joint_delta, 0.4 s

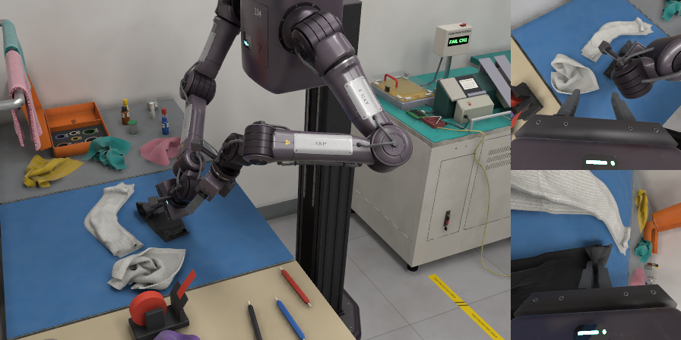R joints 32 -2 -82 57 -11 -105 65, 433 -39 818, 33 -71 -63, 10 -63 77, 8. L joints -23 44 4 128 -61 -30 50, 381 192 964, 41 -41 -81, -71 -71 0, 59. Torso joints 853. Base. Camera 734 1334 1744, -36 -79 -50, -91 41 -1

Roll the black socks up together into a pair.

R500493494492500504500499 B500500500
